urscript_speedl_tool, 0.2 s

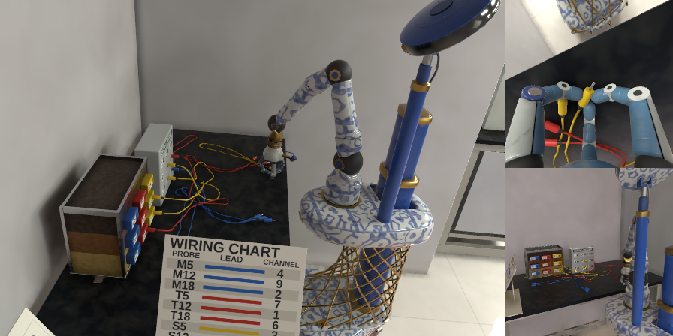R 155 993 1645, 0 100 2, -83 1 -56, 14, tips 0 -18 131, 10 7 130, -13 8 131. Base. Camera 990, 4 50 86, 100 -7 0

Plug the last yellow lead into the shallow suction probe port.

speedl(in_tool([0.000, 0.000, 0.000, 0.00, 0.00, 0.00]), a=5)
rq_move(255)
set_thumb([0.000, 0.006, -0.004])
set_index([-0.009, -0.006, -0.006])
set_middle([0.007, -0.004, -0.005])
set_base([0.000, 0.000, 0.00])
